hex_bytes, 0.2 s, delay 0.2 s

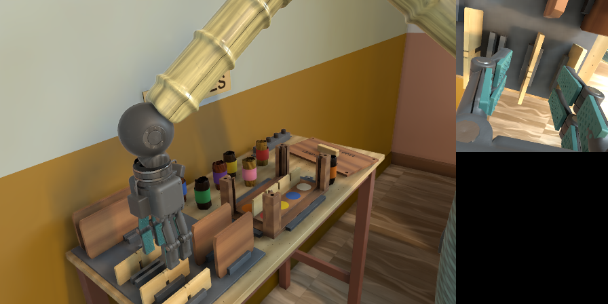R -141 412 525, 0 100 1, 77 0 -64, 56. Camera 507, -2 40 92, 100 6 0

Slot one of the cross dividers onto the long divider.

6F17F68D37FC80181BBA7
